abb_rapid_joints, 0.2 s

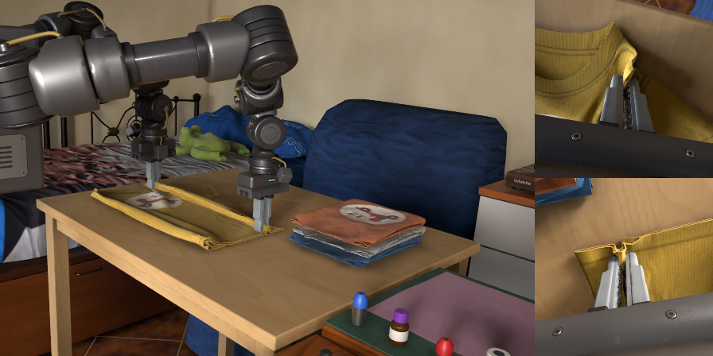R joints 106 25 -126 91 -61 13 63, 568 -248 795, 1 -1 -100, -100 -4 -1, 7. L joints 107 16 -126 97 -57 12 81, 541 166 794, 1 0 -100, 100 4 1, 5. Torso joints 617. Base. Camera -205 -1117 1193, 65 72 -24, 75 -66 5
T_ROB_R: MoveAbsJ [105.7,25.3,-125.7,91.3,-61.1,13.1,62.9], vmax, fine, tool0;
T_ROB_R: g_MoveTo 6.8;
T_ROB_L: MoveAbsJ [107.2,16.2,-126.3,96.8,-57.3,12.4,81.4], vmax, fine, tool0;
T_ROB_L: g_MoveTo 4.6;
Set_torso [616.9];
Set_base [0.0,0.0,0.0];

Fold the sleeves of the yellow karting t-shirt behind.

T_ROB_R: MoveAbsJ [106.8,26.4,-125.2,94.3,-61.9,12.6,64.3], vmax, fine, tool0;
T_ROB_R: g_MoveTo 6.7;
T_ROB_L: MoveAbsJ [108.1,16.9,-125.6,99.7,-57.9,12.0,83.1], vmax, fine, tool0;
T_ROB_L: g_MoveTo 6.0;
Set_base [-0.1,0.0,0.0];
